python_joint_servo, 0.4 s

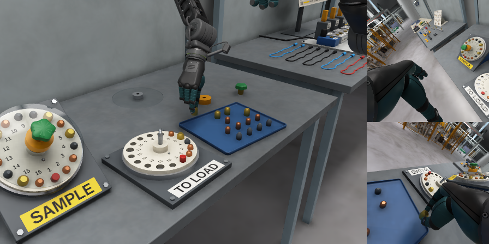R joints 7 62 -61 117 2 -39 56, 345 -212 79, 0 0 -100, 92 40 0, 6, tips 15 31 124, 16 61 126, 7 44 66, -10 41 58. L joints 27 -7 -20 122 -11 -115 15, 499 94 436, 0 0 -100, -100 0 0, 96, tips 15 12 123, 21 -106 124, 4 -106 125, -13 -107 122. Torso joints 562. Base. Camera 1038 378 507, -65 -60 -47, -68 73 1
right.servo_j([0.127, 1.078, -1.073, 2.050, 0.043, -0.680, 0.978])
right.gripper.move(0.006)
right.move_thumb(0.015, 0.031, 0.124)
right.move_index(0.016, 0.061, 0.126)
right.move_middle(0.007, 0.044, 0.066)
right.move_ring(-0.010, 0.041, 0.058)
left.servo_j([0.472, -0.121, -0.357, 2.133, -0.191, -2.003, 0.255])
left.gripper.move(0.096)
left.move_thumb(0.015, 0.012, 0.123)
left.move_index(0.021, -0.106, 0.124)
left.move_middle(0.004, -0.106, 0.125)
left.move_ring(-0.013, -0.107, 0.122)
torso.move(0.562)
base.move(0.000, 0.000, 0.000)

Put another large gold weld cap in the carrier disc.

right.servo_j([0.320, 0.945, -1.052, 1.885, 0.239, -0.765, 0.894])
right.gripper.move(0.000)
right.move_thumb(0.016, 0.042, 0.121)
right.move_index(0.018, 0.050, 0.122)
right.move_middle(0.007, 0.044, 0.063)
right.move_ring(-0.010, 0.042, 0.057)
left.servo_j([0.471, -0.121, -0.357, 2.134, -0.191, -2.003, 0.255])
